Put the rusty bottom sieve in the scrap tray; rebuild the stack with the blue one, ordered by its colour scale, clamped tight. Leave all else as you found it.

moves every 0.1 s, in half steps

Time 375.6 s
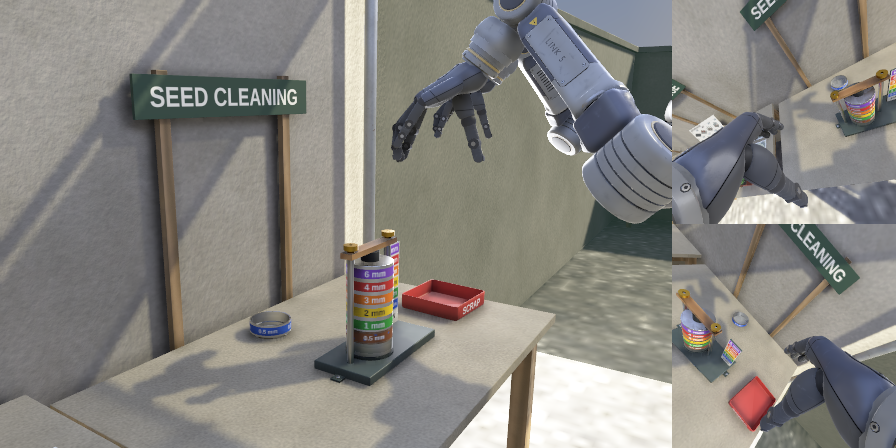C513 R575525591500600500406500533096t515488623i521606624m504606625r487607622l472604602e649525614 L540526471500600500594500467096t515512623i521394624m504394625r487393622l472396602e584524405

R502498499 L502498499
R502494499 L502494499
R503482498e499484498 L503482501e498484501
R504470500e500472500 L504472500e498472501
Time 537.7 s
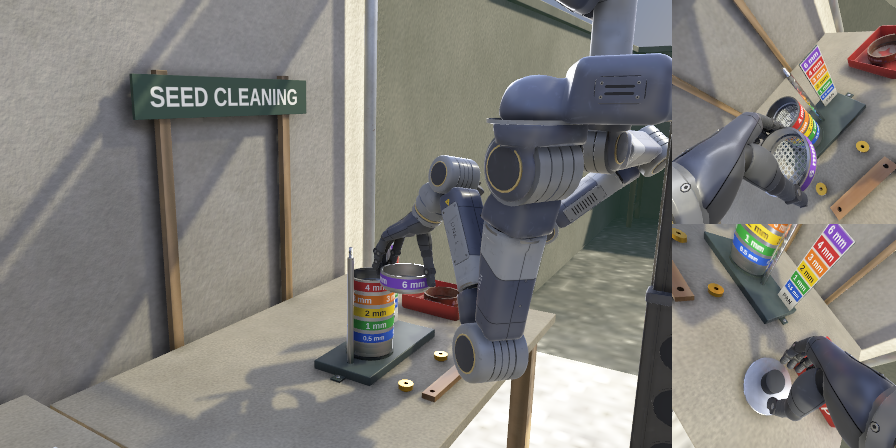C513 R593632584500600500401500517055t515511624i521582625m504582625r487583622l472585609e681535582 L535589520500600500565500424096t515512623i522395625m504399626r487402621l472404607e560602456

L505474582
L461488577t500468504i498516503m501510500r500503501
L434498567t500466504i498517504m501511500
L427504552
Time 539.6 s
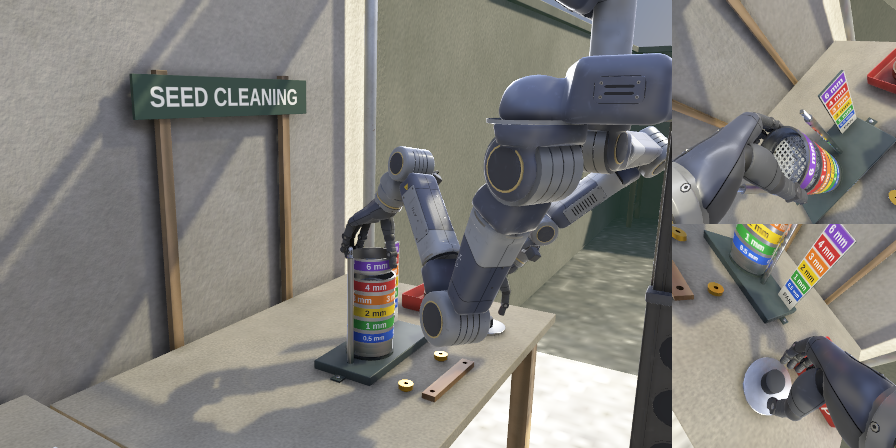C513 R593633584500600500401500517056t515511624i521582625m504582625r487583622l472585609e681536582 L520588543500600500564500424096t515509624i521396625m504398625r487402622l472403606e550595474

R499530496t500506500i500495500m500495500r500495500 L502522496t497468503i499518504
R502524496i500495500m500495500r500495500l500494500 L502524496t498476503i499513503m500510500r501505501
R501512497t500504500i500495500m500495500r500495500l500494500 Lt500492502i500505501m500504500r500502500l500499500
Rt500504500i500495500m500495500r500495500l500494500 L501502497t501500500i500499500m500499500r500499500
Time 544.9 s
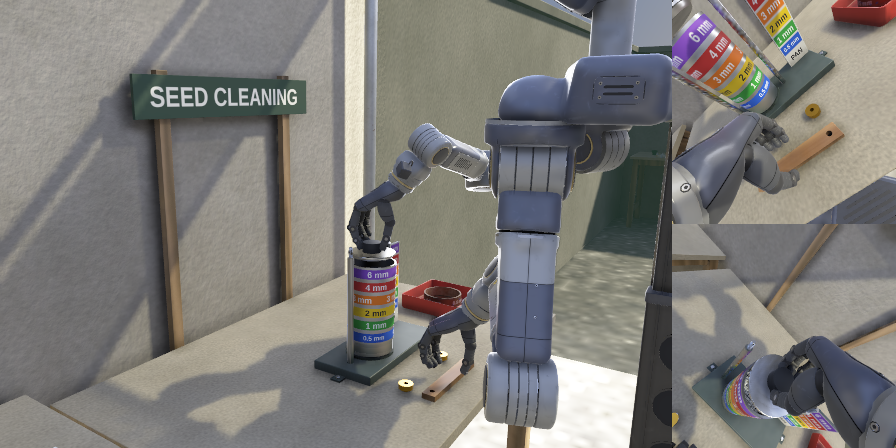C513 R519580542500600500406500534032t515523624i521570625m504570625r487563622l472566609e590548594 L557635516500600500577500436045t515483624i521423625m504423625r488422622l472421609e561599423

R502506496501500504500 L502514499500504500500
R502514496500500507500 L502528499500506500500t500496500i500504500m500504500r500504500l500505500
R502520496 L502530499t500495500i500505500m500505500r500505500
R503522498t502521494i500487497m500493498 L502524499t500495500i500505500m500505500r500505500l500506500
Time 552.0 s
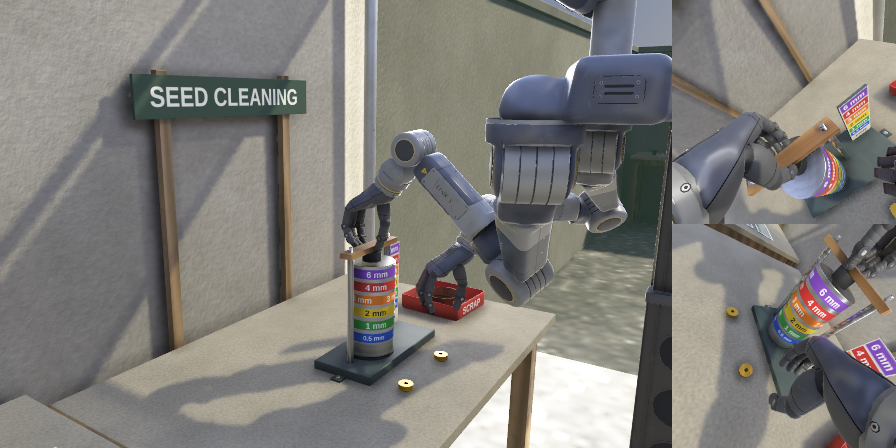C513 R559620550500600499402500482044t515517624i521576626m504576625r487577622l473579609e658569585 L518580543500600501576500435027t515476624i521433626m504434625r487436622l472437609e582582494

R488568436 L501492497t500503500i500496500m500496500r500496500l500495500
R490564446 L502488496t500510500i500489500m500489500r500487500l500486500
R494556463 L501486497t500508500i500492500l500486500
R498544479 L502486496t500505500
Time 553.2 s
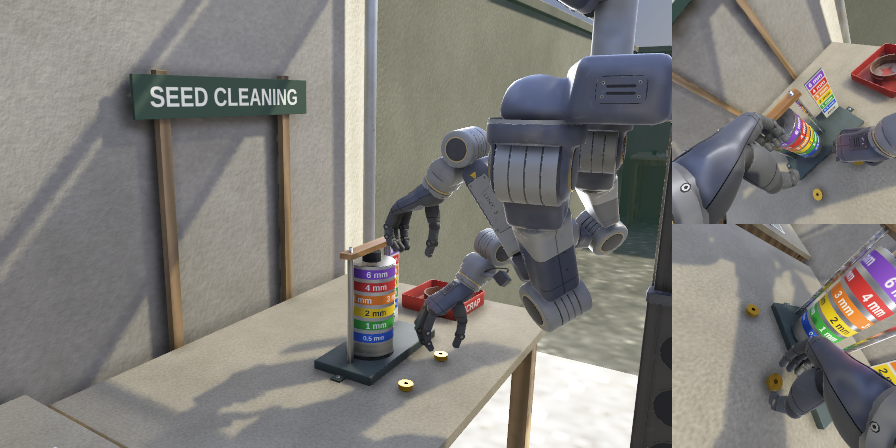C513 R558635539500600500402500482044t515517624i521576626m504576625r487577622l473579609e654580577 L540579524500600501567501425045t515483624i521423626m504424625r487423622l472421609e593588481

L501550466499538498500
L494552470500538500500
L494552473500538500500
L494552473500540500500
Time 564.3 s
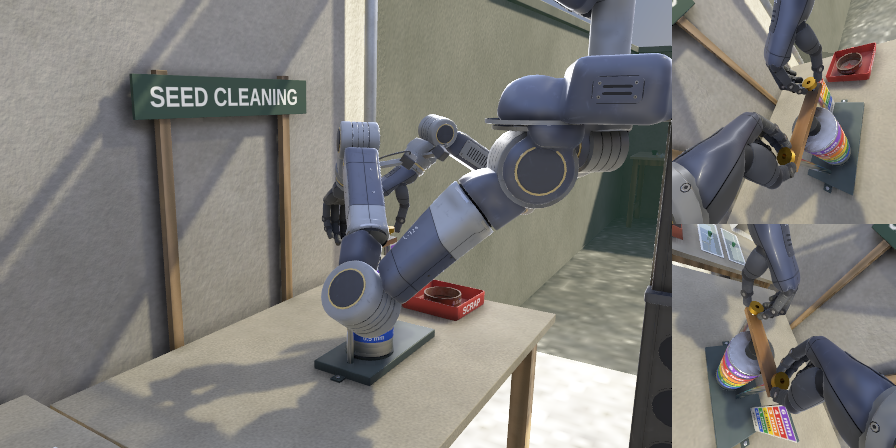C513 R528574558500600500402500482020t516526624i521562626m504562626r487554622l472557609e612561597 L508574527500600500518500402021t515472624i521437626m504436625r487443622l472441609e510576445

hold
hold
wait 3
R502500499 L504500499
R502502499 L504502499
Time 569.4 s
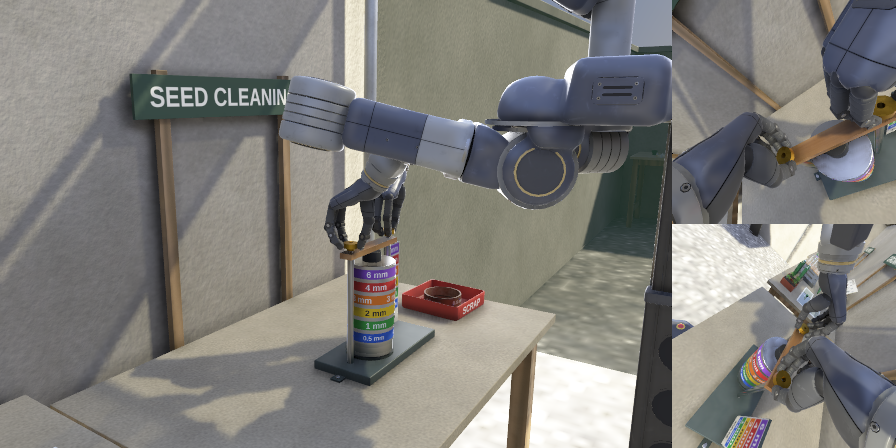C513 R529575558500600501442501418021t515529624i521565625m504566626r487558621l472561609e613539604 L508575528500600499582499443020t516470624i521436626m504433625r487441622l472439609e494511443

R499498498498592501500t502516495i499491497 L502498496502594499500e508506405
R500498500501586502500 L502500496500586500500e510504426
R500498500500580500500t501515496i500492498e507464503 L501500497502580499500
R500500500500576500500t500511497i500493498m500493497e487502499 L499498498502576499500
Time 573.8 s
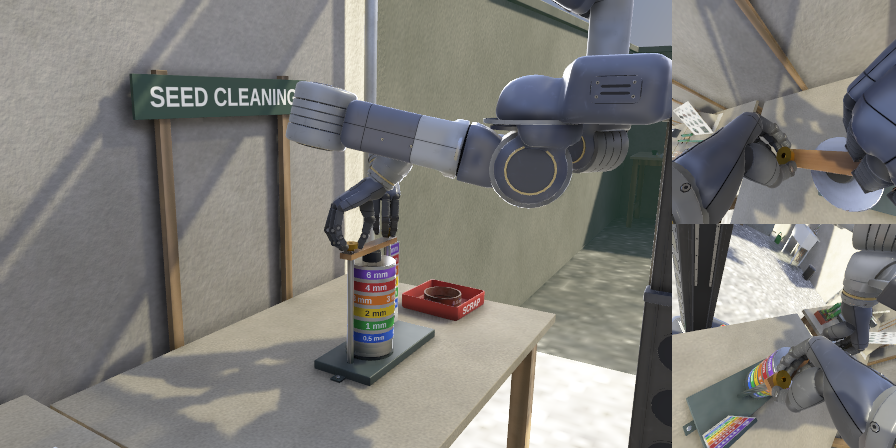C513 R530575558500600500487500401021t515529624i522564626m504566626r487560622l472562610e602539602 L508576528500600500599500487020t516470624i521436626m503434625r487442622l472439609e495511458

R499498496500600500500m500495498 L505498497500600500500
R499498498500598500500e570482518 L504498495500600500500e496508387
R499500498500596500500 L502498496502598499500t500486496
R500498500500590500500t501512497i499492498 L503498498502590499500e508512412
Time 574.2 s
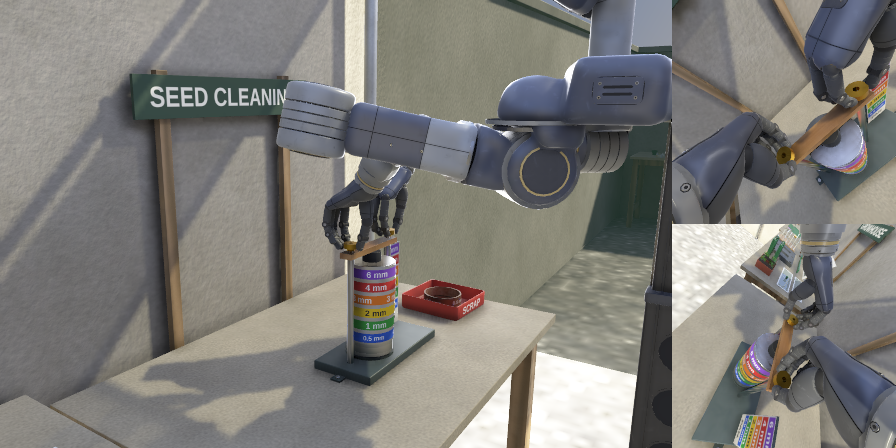C513 R529575557500600500424500435021t515529624i521564626m504566625r487559622l472562610e618535606 L508576528500600499565499424020t517470624i521436626m503434625r487442622l472440609e494513435

R500498500500582500500t502514496i499491497m500494498 L502498499502582499500e509508436
R500500500500578500500t502516496i499490497e502466503 L502498499502578499500
R499500503500576500500 L502498499502576499500
R499498503500576500500t502513496 L502498499501574502500e496554483
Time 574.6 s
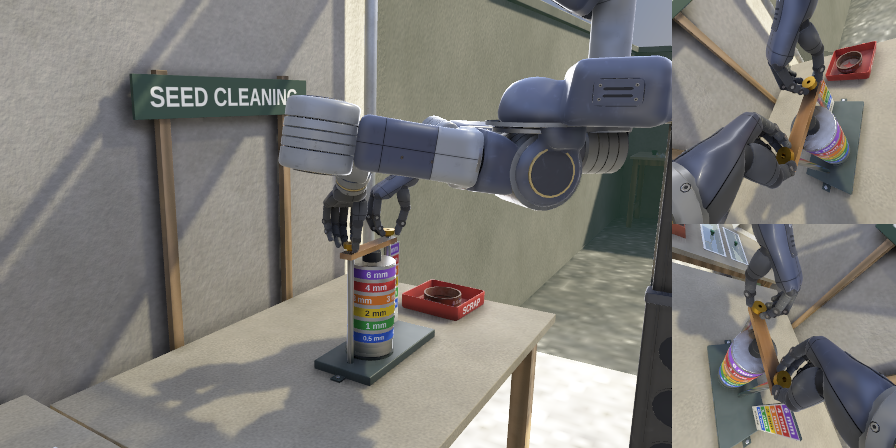C513 R529575557500600500401500488020t516530624i521564626m504566625r487559622l472562610e619527606 L508576527501600499512499401020t516470624i521437626m503434625r487442622l472440609e496517425

R499500503500578500500t501510497i499492498 L502498499501578502500e493548504
R501500502500582500500t501512496i499491497 L500498500500582500500
R502500503500588500500t500510497i499492498m501495498 L500498500500586500500t499485496m501505499e489554544
R502500503500594500500t500511497 L500498500500594500500
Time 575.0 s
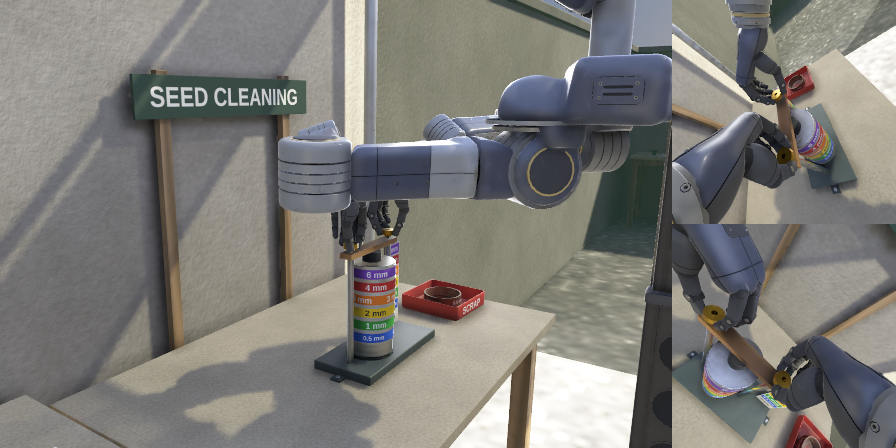C513 R528576557500600499412500547020t516530624i521564626m504566625r487559622l472562610e606522603 L508576527500600500454500411020t517471624i521437626m503435625r487442622l472440609e494529428

R502500503502598499500t500512497i499491498 L500498500501598502500e489528580
R505500504502600499500t500511497i499492498m500495498e401478451 L501500502501600502500t498484495
R505500504502600499500t500510497e415438442 L501498502500600500500
R507500503501600497500t501511497e428416433 L502498503498602501500
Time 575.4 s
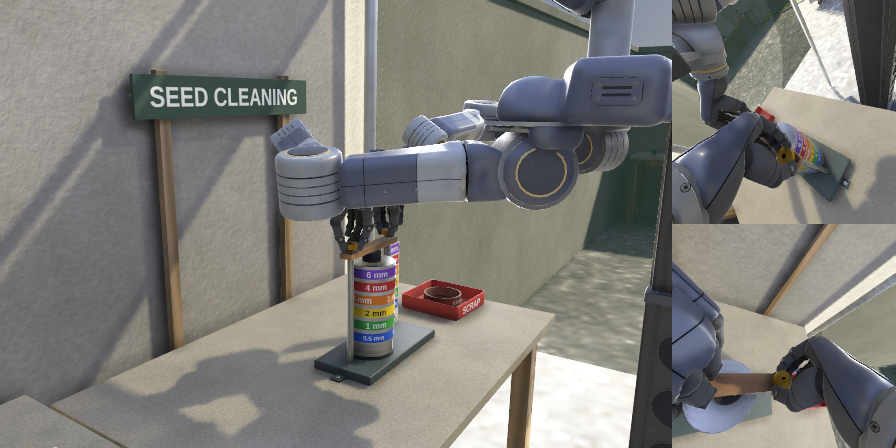C513 R528576558500600500466500594021t516529624i521564626m504566625r487559622l472562610e585515593 L507576526501600501406501465020t517471624i521437626m504435625r487442622l472440609e492532446

R507500503499590498500t500509498i500494498m500496499e446422435 L502498503499592503500t498489497i500507498m500503499
R508498502500552500500t500503500i500498500m500499500 L505498504499554503500t499497499i500502499m500501499
R508498502500504500500t500499500i500501500m500501500r500501500l500501500e500482493 L507498503499506503500t500501500i500499500m500499500r500499500l500499500
R507500500499450498500t500498500i500503500m500502500r500503500l500503500e530484519 L507498503498450501500t499502500i499498500m500498500r500497500l500497500
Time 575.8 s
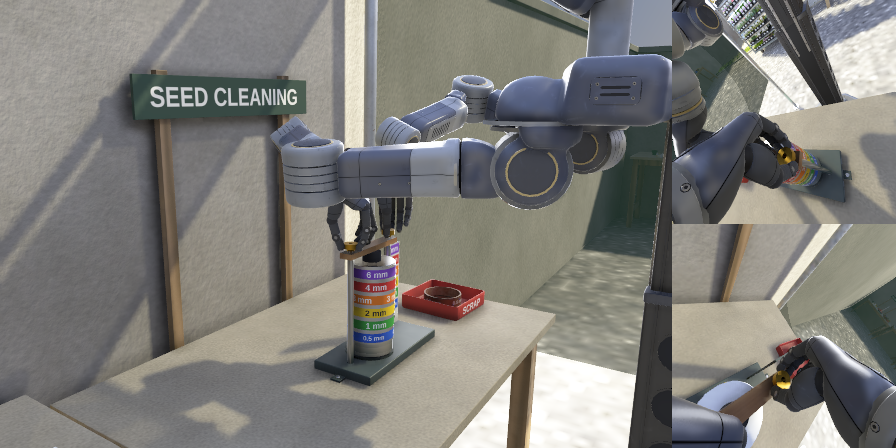C513 R528575558500600501504499600023t516528625i522565626m504566626r487559622l472562610e579504584 L507576527501600501400501504022t518472624i522436626m504435625r487441622l472440609e493531457

R506500498497408499500t499497500i500504500m500504500r500504500l500504500 L506498501498408501500t499503500i500497500m500496500r500496500l500496500
R506500498498390501500t499497500i500505500m500505500r500506500l500506500 L504500499498390501500t499503500i500495500m500495500r500494500l500494500e496504399
R506500498498386501500t499494500i499507500m500505500r500512500l500511500e600520565 L506498501498390501500t499506500i500491500m500494500r500488500l500489500
R505500497500390500500l500510500 L504498499500392500500t498506500i500493500r500489500l500489500
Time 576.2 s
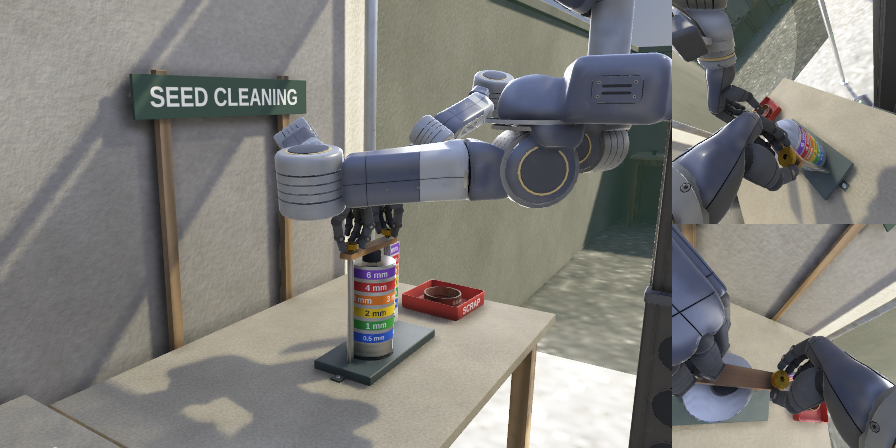C513 R529576558501600500436501577032t516524625i521571626m504572625r487567622l472569610e595503595 L508575527500600500423500436033t517477624i521430626m504429625r487434622l472433610e493531437

R503498498499396503500i500503500e610558558 L503500501501398502500t499503500r500492500l500491500e511462424
R502496499499408503500 L501500502501410502500t499500500e512430451
R503498501499418503500 L503498501500422500500i500501500
R503498501498424501500l501500500 L502498499502426499500
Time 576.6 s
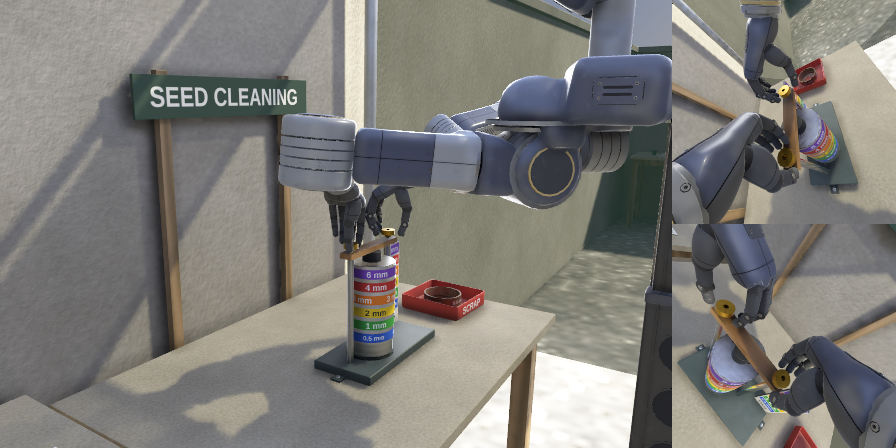C513 R529576558501600500403501526038t515520625i521574626m504573626r487573622l472576610e614512604 L508576527500600500475499403039t515480624i521426626m504427625r487426622l472424610e495519425

R502498499498428501500 L502500499502428499500e507460503
R502496499499428503500 L503500501500428500500e495506513
R502498499499428503500 L503498501500428500500e489522527
R500498500501424502500e496590508 L501498502500424500500
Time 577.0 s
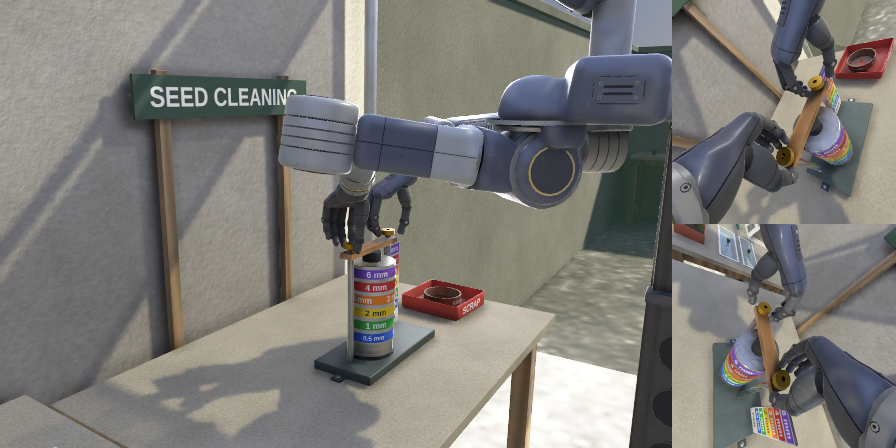C513 R529576558500600500406500466039t515520625i521574626m504573626r487574622l473576610e621520606 L508576527500600500534500406038t515480625i521427626m504427625r487426622l472424610e495516427

R503498501501418502500e472618497 L498498501500418500500
R506500501500412500500 L499498503500412500500
R504502499500402500500 L501498502500402500500
R502500499500392500500t500506500i500492500m500494500r500495500l500497500 L500500500500392500500t500494500i500506500m500505500r500505500l500504500
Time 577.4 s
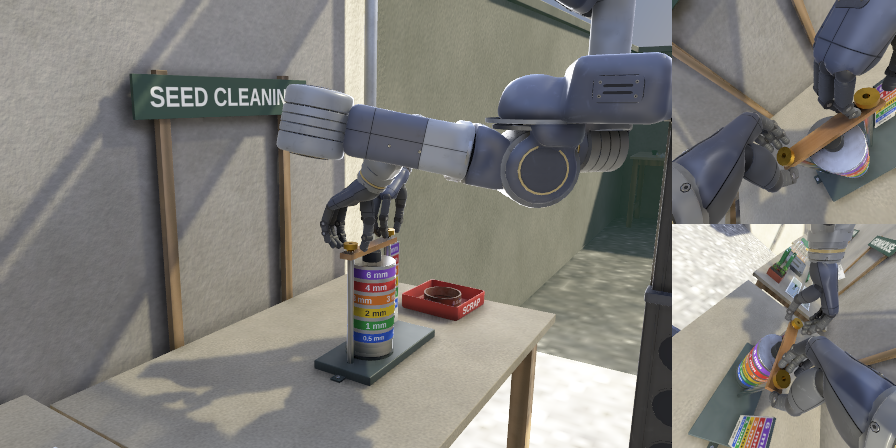C513 R529576558500600500438500421039t515520625i521574626m504573626r487574622l473576610e613538604 L508575528501600500579500438038t515480625i521427626m504427625r487426622l472424610e494513444

R500498500501388502500e402498473 L499500498498388501500e513500622
R502498499501398502500t500506500i500492499m500494500r500495500l500497500 L501502497498398501500i500507500m500505500r500505500l500504500e523480605
R502498499500440500500t500505500i500492499m500494500r500495500l500496500 L502498496498438501500t500495500i500507500m500505500r500505500l500505500
R503498498502480499500t500505500i500493500m500494500r500495500l500496500 Lt500496500i500507500m500505500r500505500l500505500
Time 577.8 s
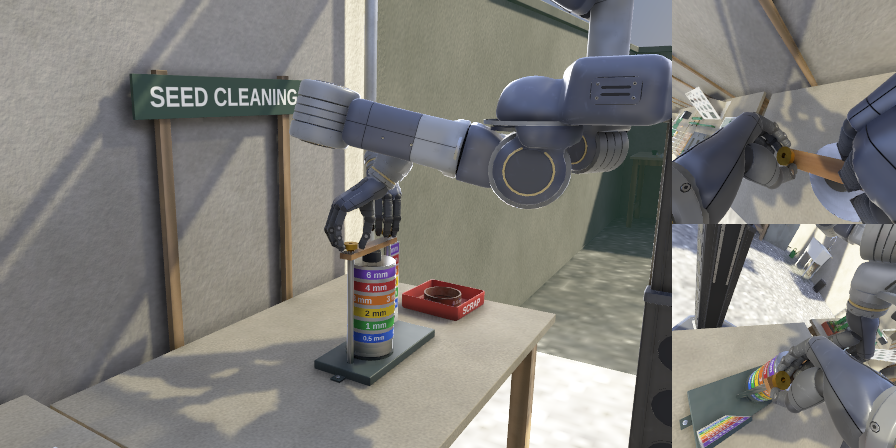C513 R529576558500600499509499400026t516525625i521566626m504567626r487568622l473572610e596537599 L507576528500600500600500509026t515474625i521434626m504432625r487431622l472428610e497510464

Rt499500500i500499500m500497500r500495500l500495500 L505500497499496498500t500495500i500502500m501500500r500505500l500506500
R503500498503500501500t500507498i499496498m500498499r500494500l500491500 Lt500497499i499505498m500502499r500508500l500509500
Rt501515496i499493497m500498498 Lt500491497i499508497m500504498
R503500501500510500500t501520494i499491497m500496498 L503500498500510500500t501486495i499512496m500507497e499494491
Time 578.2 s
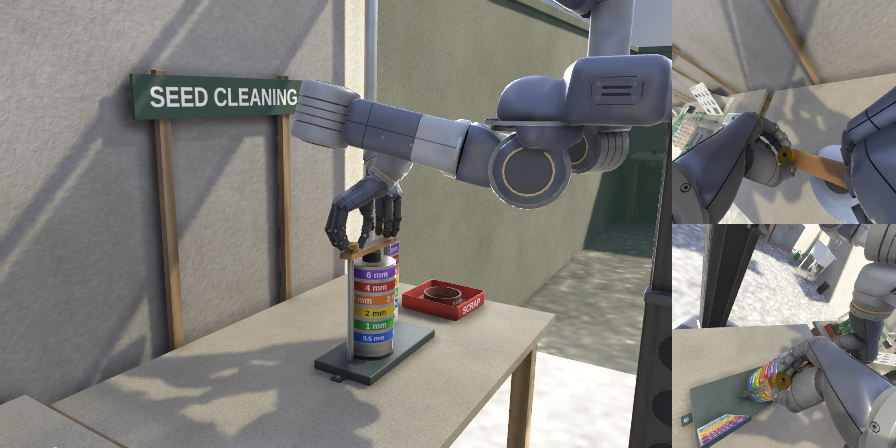C513 R529576558500600500513500401023t516527625i521564625m504565626r487561622l472563610e596537599 L507575528500600500599500513022t515471624i521435626m504433626r487441622l472438610e497511465

R502498499500546500500t501518495 L503500498500546500500t501484495i499513496e492488460
R502498496501580502500i500489497m501494498r500498500l500499500 L505500497499582498500
R501498497501596502500t501514496i500490497e582506524 L505498497500598500500e486496398
R499498498500600500500t501515496i499489497m501492497 L504500495502600499500
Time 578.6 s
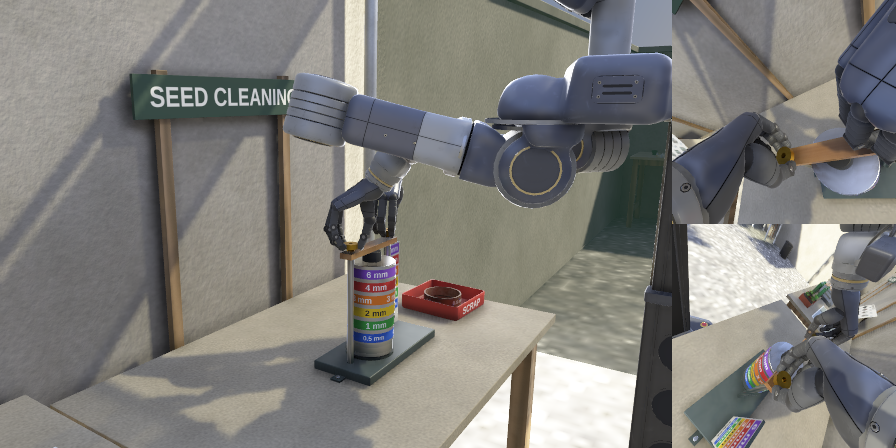C513 R530576558500600500464500407020t515529624i522564625m504566626r487558622l472561610e608538603 L508576528500600500593500464020t516470624i521436626m504434625r487442622l472440610e495509451

R499498498500598500500e569480516 L504500495502598499500t500486496e498512390
R499498498500594500500m500492497 L502498496500596500500
R500498500501586502500i499490497 L502498496500588500500
R501498502501580502500e518450505 L502498499502578499500e507516439
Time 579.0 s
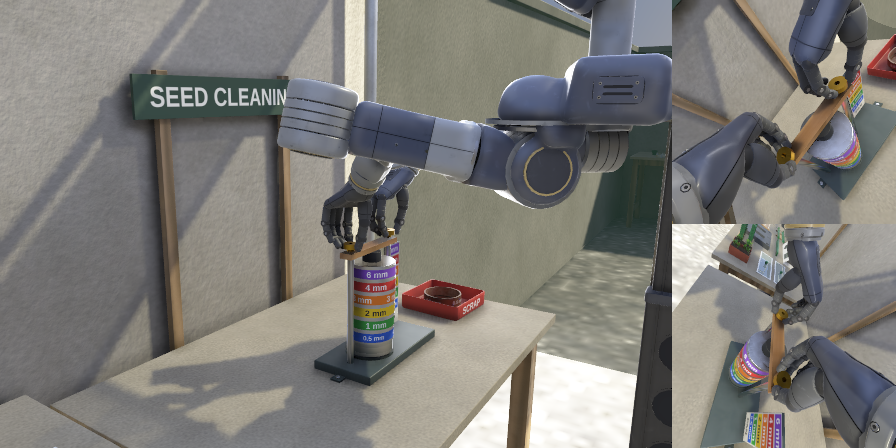C513 R529576557501600500416500445020t515529624i521564626m504566626r487558622l472561610e620532606 L508576527500600499554499416020t516470624i521436626m504434625r487442622l472440610e495512431

R499500503500576500500e499466503 L502498499502574499500
R499500503500574500500 L501498497502574499500
R502498503500574500500t502513496i499491497 L502500499502574499500e496546491
R502500503502578499500t502514496i499490497 L500498500500578500500
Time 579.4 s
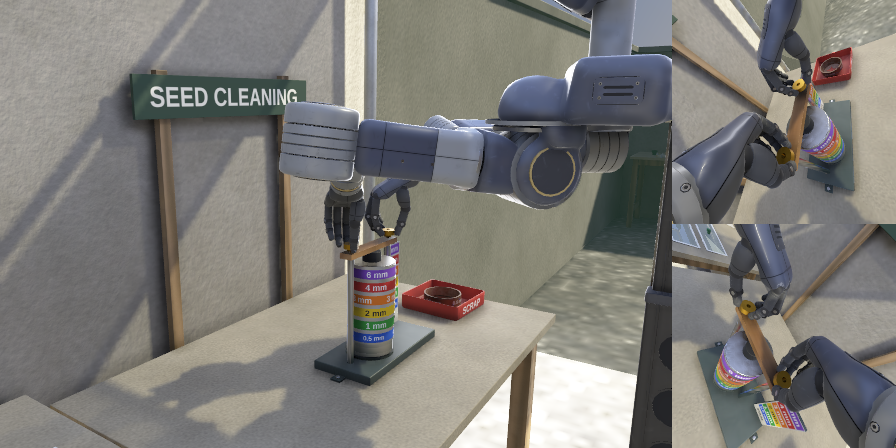C513 R529576557500600499400500498020t515529624i521564626m504566626r487558622l472561610e617525606 L508576527500600500502500400020t516470624i521437626m504434625r487442622l472440610e496518424

R502500503502584499500t502515496 L500498500501584502500e489562522
R502500503502590499500t501515496 L500500500501588502500
R502500503502594499500 L500500500500594500500
R503500505502598499500t500513496e396492457 L501498502500598500500t498485495m500504499e489530583
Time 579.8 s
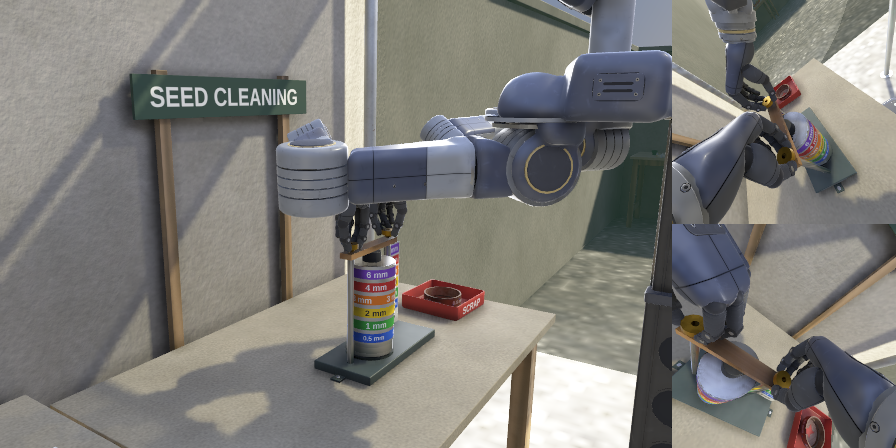C513 R528576557500600500424500564020t516529624i521564626m504566626r487558622l472561610e599522601 L508576526500600500436500423020t517471624i521437626m504435625r487442622l472440610e493530433

R505500504502600499500t500514496e405462449 L501498502500600500500
R507500503501600497500e417426438 L502498503501602502500
R507500503501600497500e428414430 L502498503501602502500
R507498503500584500500t500509497i500494498m500496498e448440441 L504498502498584501500t498491497i500506498m500502499
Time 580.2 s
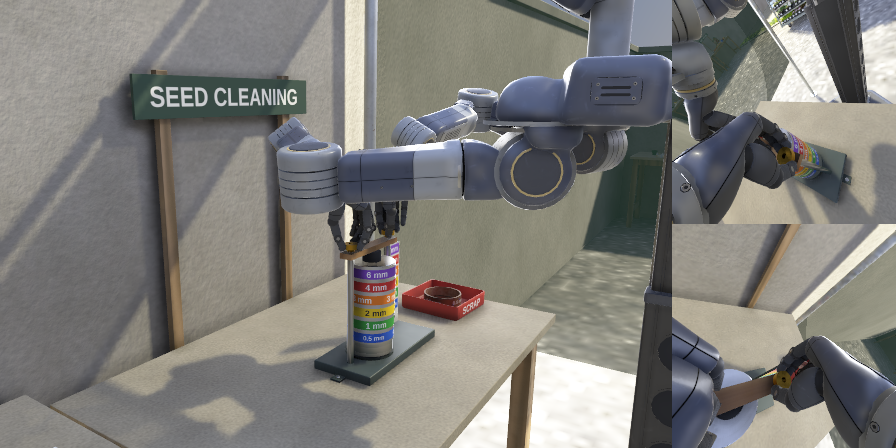C513 R528576558500600500487500599020t516529624i521564626m504565625r487558622l472561610e581509588 L507576526501600501401501488020t517471624i521437626m503435625r487442622l472440610e493531452

R508498502500544500500t500502500i500499500m500499500 L505498504498544501500t500498500i500501500m500501500
R507498500499494498500t500499500i500501500m500501500r500501500l500501500 L506498505498494501500t500501500i500499500m500499500r500499500l500499500
R506500498499440498500t500498500i500503500m500503500r500503500l500503500e536484524 L507498503499440503500t499502500i500497500m500497500r500497500l500497500e494508448
R506500498498404501500t499497500i500504500m500504500r500505500l500505500 L506500501499404503500t499503500i500497500m500495500r500495500l500495500
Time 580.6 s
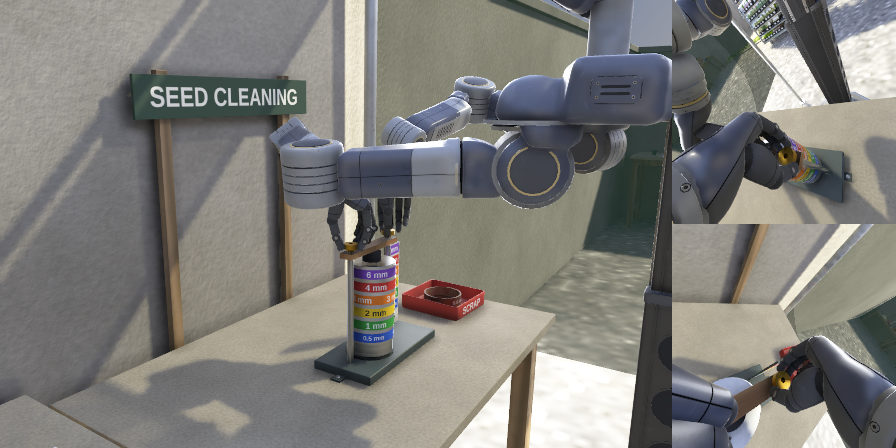C513 R528576558500600500488500599025t518526625i522566626m504566625r487559622l472562610e581505587 L507576527500600500401500487025t517474624i521434626m503434625r487441622l472439610e493531452

R508500497498390501500t498495500i500507500m500506500r500509500l500509500e589484553 L504500499498390501500t499505500i499493500m500493500r500491500l500491500e497502396
R505500497499386498500t499494500i499507500m500506500r500512500l500513500e601510559 L504498499500388500500t499506500i499492500r500488500l500489500
R503498498500388500500t499496500m500504500r500511500 L504498499500390500500i500495500r500489500l501489500
R503498498498394501500e609548554 L503500501500398500500t499502500e513448431
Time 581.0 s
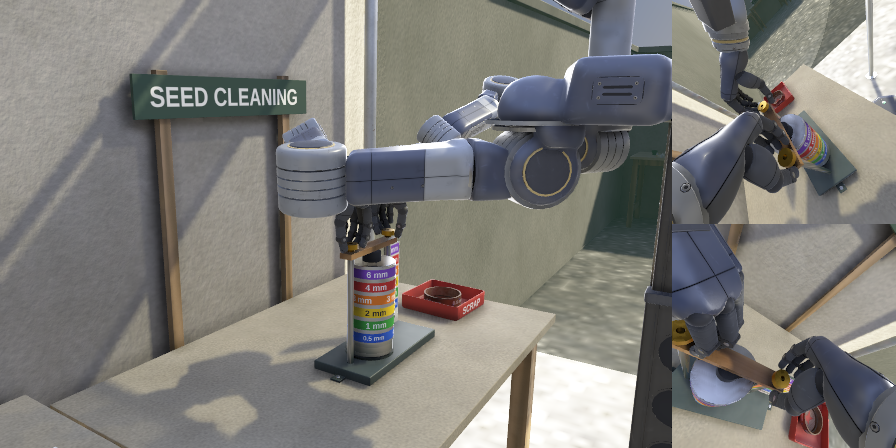C513 R529576558501600500420501559037t516520625i521573626m504573625r487571622l472575610e602506599 L508576527500600500442500419038t516480624i521427626m503427625r487429622l472427610e493529431

R503498498498410501500e591564542 L502500503500412500500t499500500m501500500e512424453
R503498501499422503500 L503498501502424499500
R503498501499428503500i500499500 L503498501502430499500e512436492
R502498499498430501500 L502500499500432500500e505466507
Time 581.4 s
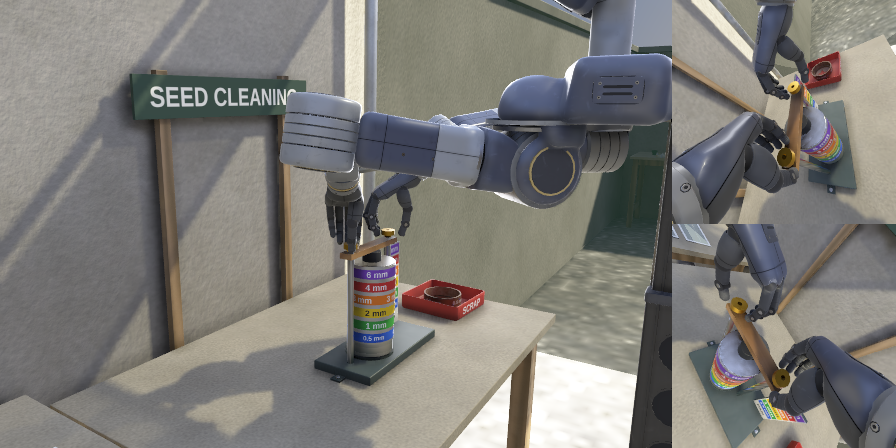C513 R529576558501600500400501502038t515520625i521574626m504574626r487574622l472576610e618515605 L508576527500600500498500400038t515480624i521427626m504427625r487426622l473424610e496513425

R501498497498430501500 L502500499500432500500e496504515
R502498499499430503500 L503500501500430500500e488534528
R500498500501426502500e496576505 L501498502500424500500e484534545
R501498502501420502500e474608498 L498498501500418500500
